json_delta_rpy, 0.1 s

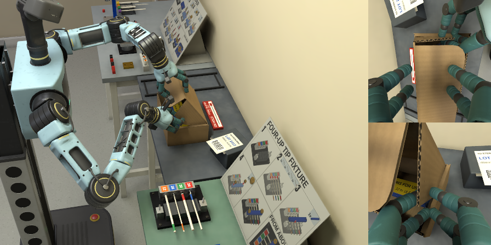R 509 -100 112, 71 35 -61, 37 -92 -11, 0, tips 18 -7 131, 19 6 130, -19 5 130, -19 -5 130. L 516 -34 209, 42 -1 -91, -91 1 -42, 52, tips 18 35 131, 19 -34 131, -19 -34 131, -19 35 131. Base. Camera 227 -1380 1157, 18 76 -62, 98 -22 2

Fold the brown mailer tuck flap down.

{"right": {"position": {"x": -1.1, "y": -0.1, "z": 1.8}, "thumb": {"thumb_x": 0.0, "thumb_y": -6.5, "thumb_z": 3.0}, "index": {"index_x": -0.5, "index_y": 6.0, "index_z": 2.5}, "middle": {"middle_x": 0.0, "middle_y": 7.0, "middle_z": 3.5}, "ring": {"ring_x": 0.0, "ring_y": -7.0, "ring_z": 3.5}}}
